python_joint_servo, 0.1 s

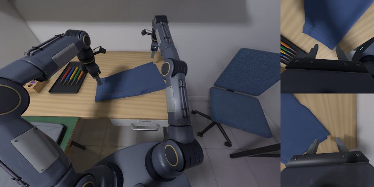R joints 3 59 0 12 -20 92 -71, 705 -330 915, 26 -3 -96, 85 -47 25, 60. L joints -18 35 8 67 -23 87 -38, 525 89 923, 1 0 -100, -92 -39 -1, 60. Torso joints 330. Base. Head -17 52. Camera 46 -23 1337, 59 -18 -79, -30 -96 0
right.servo_j([0.047, 1.030, -0.003, 0.204, -0.353, 1.599, -1.236])
right.gripper.move(0.060)
left.servo_j([-0.322, 0.619, 0.144, 1.162, -0.403, 1.521, -0.671])
left.gripper.move(0.060)
torso.move(0.330)
base.move(0.000, 0.000, 0.000)
head.move(-0.300, 0.902)

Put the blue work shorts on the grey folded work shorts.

right.servo_j([0.014, 1.033, -0.021, 0.233, -0.359, 1.613, -1.087])
right.gripper.move(0.064)
left.servo_j([-0.371, 0.641, 0.129, 1.172, -0.392, 1.502, -0.531])
left.gripper.move(0.064)
